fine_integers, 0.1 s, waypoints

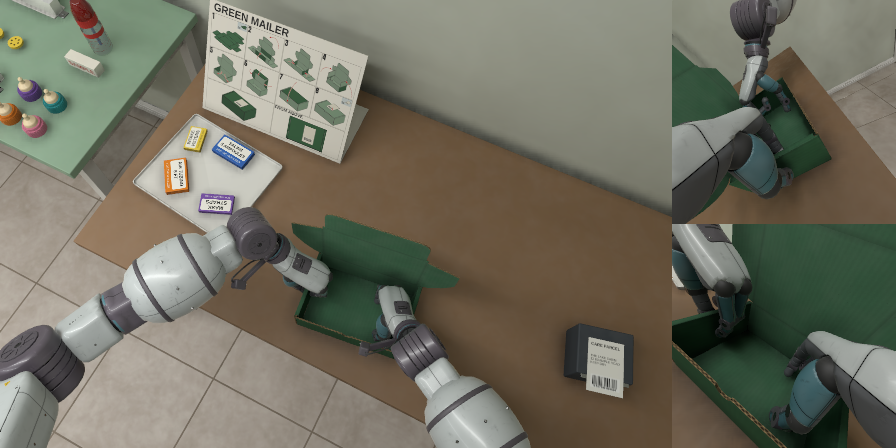R 656 -77 23, -7 20 -98, 96 30 -1, 36, tips 22 20 153, 21 99 154, 9 54 91. L 650 91 48, 2 0 -100, -10 100 -1, 0, tips 22 -44 151, 25 -67 151, 9 -56 74. Base. Camera 340 -92 1260, 37 14 -92, 37 -93 0
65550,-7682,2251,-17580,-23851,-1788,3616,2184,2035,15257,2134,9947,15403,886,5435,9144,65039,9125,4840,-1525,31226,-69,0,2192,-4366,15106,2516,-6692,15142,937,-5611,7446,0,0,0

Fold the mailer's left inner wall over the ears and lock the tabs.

65656,-7677,800,-17561,-23804,-1775,2116,2189,2793,15256,2245,8971,15405,885,5331,8851,64890,8921,2033,-1449,31462,1643,0,2497,-6432,14402,2769,-5121,14491,918,-5550,7981,-9,3,10
